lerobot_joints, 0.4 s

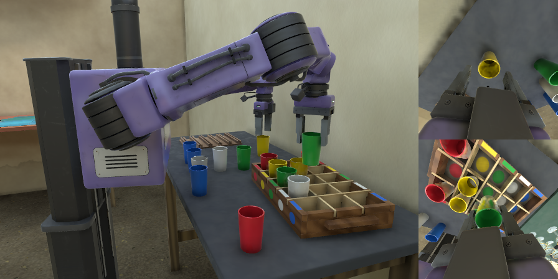R joints 112 10 74 76 -34 -101 43, 525 12 179, 0 0 -100, 76 -65 0, 55. L joints 69 73 118 91 -54 -121 17, 505 454 114, 0 0 -100, -64 -76 0, 75. Torso joints 690. Base. Camera 183 -761 384, 7 97 -24, 100 -8 -3
{"right_j1.pos": 112.5, "right_j2.pos": 10.2, "right_j3.pos": 73.6, "right_j4.pos": 76.2, "right_j5.pos": -34.3, "right_j6.pos": -101.3, "right_j7.pos": 43.3, "right_grip.pos": 58, "left_j1.pos": 69.2, "left_j2.pos": 73.0, "left_j3.pos": 118.0, "left_j4.pos": 90.7, "left_j5.pos": -54.3, "left_j6.pos": -121.3, "left_j7.pos": 17.4, "left_grip.pos": 79, "t1.pos": 690.1, "forward.pos": 0.0, "left.pos": 0.0, "turn_left.pos": 0.0}

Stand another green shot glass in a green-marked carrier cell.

{"right_j1.pos": 105.6, "right_j2.pos": 10.1, "right_j3.pos": 71.2, "right_j4.pos": 77.7, "right_j5.pos": -43.4, "right_j6.pos": -93.3, "right_j7.pos": 41.4, "right_grip.pos": 54, "left_j1.pos": 62.9, "left_j2.pos": 72.9, "left_j3.pos": 118.3, "left_j4.pos": 91.0, "left_j5.pos": -60.8, "left_j6.pos": -112.9, "left_j7.pos": 12.9, "left_grip.pos": 79, "t1.pos": 690.4, "forward.pos": -0.2, "left.pos": 0.0, "turn_left.pos": 0.0}
